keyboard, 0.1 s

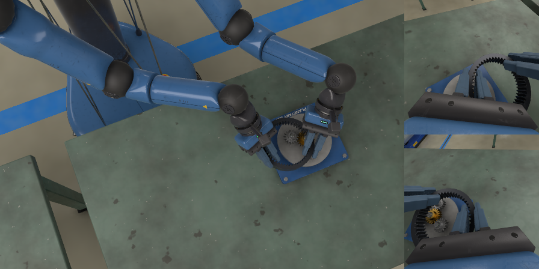R 197 1281 227, 50 67 -55, -73 -1 -68, 17. L 304 1281 252, -20 71 -68, -96 0 29, 17. Base. Camera 1387, 1 97 23, 100 -1 0

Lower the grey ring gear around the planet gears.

R> d18 f1 w6 q1 x17 L> d16 w7 q1 x17
